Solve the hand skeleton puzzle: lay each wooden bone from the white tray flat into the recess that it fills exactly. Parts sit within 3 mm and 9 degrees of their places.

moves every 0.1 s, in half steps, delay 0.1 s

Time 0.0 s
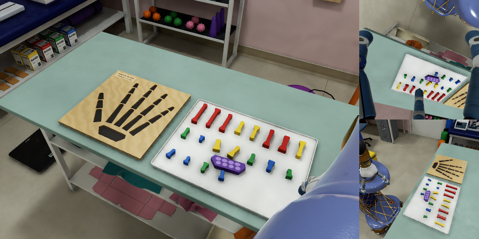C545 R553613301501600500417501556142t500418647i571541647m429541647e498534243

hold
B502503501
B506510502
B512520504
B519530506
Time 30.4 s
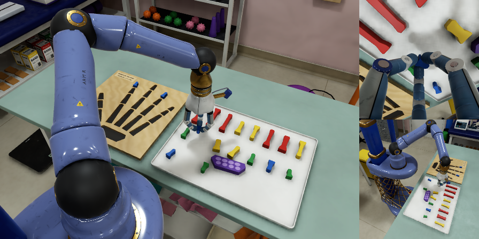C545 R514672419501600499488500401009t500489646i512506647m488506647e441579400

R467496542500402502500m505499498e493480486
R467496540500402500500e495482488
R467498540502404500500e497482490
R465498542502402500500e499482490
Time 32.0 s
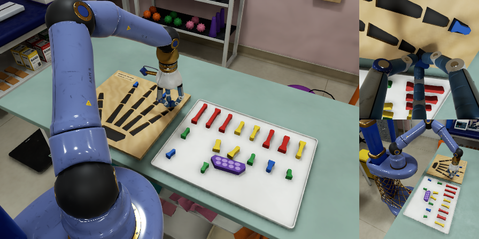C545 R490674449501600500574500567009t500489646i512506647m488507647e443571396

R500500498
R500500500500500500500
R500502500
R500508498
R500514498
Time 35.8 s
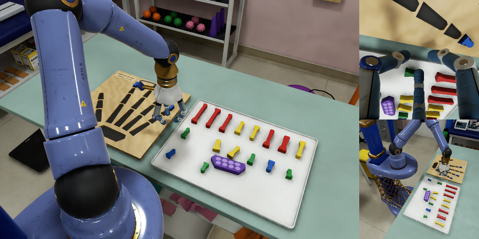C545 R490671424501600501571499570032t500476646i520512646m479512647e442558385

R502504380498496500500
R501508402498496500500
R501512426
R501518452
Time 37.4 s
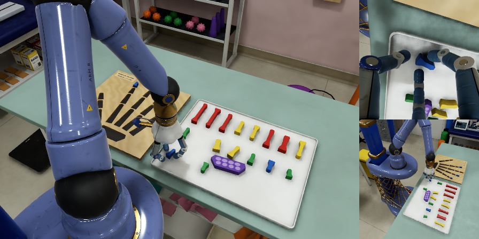C545 R490680395500600500569500573032t500476646i520512646m479512647e450549375

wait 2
Rt500502500i498498500m502499500
Rt500504500i496497500m504498500
Rm504498500
Rt500504500i496498500m504498500
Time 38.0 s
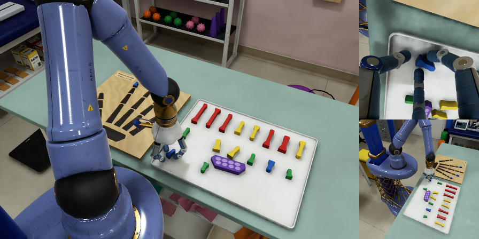C545 R490680395500600500569500573030t500477646i520512646m480511647e451549376

Rt500504500i496498500m504498500
Rt500504500i496498500m504498500
Rt500504500i496497500m504497500
Rt500504500i496497500m504497500
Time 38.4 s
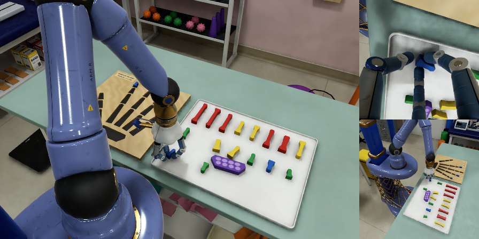C545 R490680395500600500569500573018t500483646i514508647m485509647e451549376

Rt500504501i496497500m505497500
Rt500504501i495498500m505498500
Rt500500499i498499499m502499499
Rt500502498i495498497m505498497
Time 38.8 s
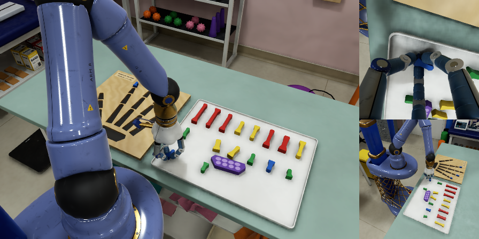C545 R490680395500600500569500573011t500486647i512506647m488506647e451549376

hold
Rm504498498
Ri496499498
hold
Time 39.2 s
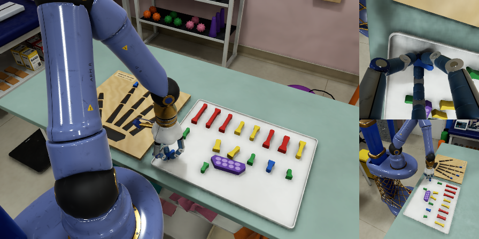C545 R490680395500600500569500573010t500486646i511506647m488506647e451549376

hold
R500482500m504499498e485494491
R500466502
R495464512500498500500
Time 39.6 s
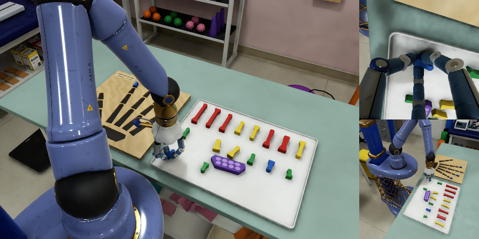C545 R490680395500600500569500573011t500486646i511506647m488506647e450548375

R494472528
R489478551500496500500
R485484573500494500500
R478488596500492500500
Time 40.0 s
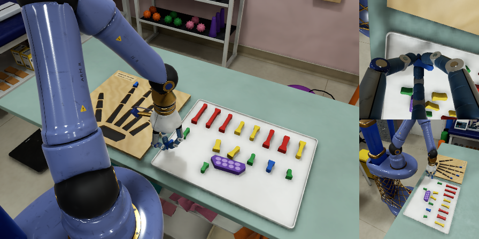C545 R489673400500600500568500573011t500486646i511506647m488506647e445547373

R475494610500490500500
R474498618502490500500e473546548
R474498616502490500500e477550548
R474498618502490500500e485552547
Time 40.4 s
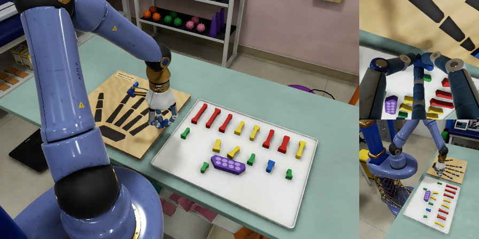C545 R484671420500600499563500578011t500486646i511506647m488506647e439555381

R474498618502490500500e495554546
R474498620502490502500e501558548
R474498618502490502500
R478500616502490502500
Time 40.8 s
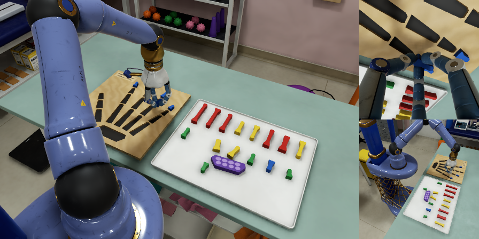C545 R478670449501600499557500582011t500487646i511506647m488506647e437567391

R478502614504490500500
R480506596504492500500
R483510573504492502500
R489518551
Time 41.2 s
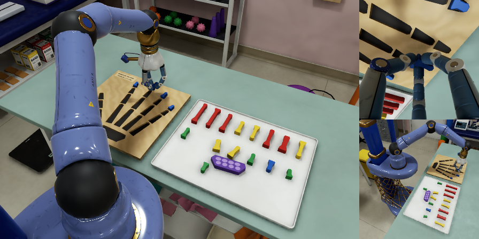C545 R473671471502600499551500586011t500487646i511506647m488506647e442582401

R496522532
R499516514
hold
hold
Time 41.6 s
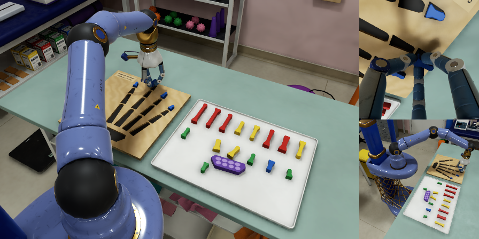C545 R472674479501600500549500587011t500487646i511506647m488506647e445590405

hold
hold
hold
R500498502
hold
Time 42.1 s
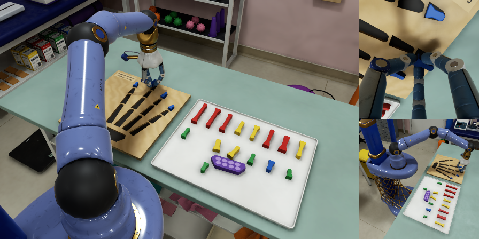C545 R472674479501600500549499587011t500487646i511506647m488506647e445590405

hold
hold
R500506500500498500500i497498498
R500514500500496500500
R500518498
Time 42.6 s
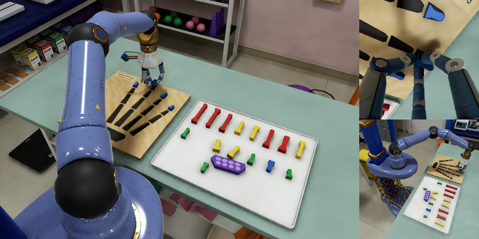C545 R472675479501600500548499588011t500487646i511506646m488506647e445590405

R500516498
R500512500
R500508500
R500504500
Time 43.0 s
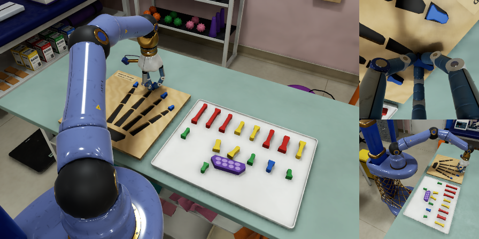C545 R472678479501600500547499588011t500487646i512506646m488506647e445591406

hold
hold
Ri497499499m503499499
Rt500501500i499500500m501500500
Rt500499500i501500500m499500500
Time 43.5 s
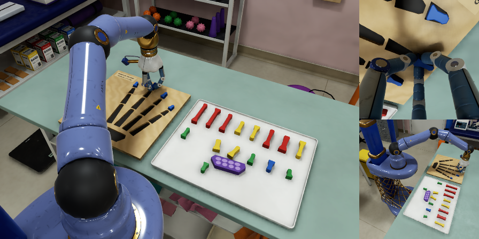C545 R472679479501600500548499588011t500487646i512506646m488506647e445592406

Rt500498500i501501500m499501500
Rt500498500i502501500m498501500
Rt500497500i502501500m497502500
Rt500494500i505503500m494504500
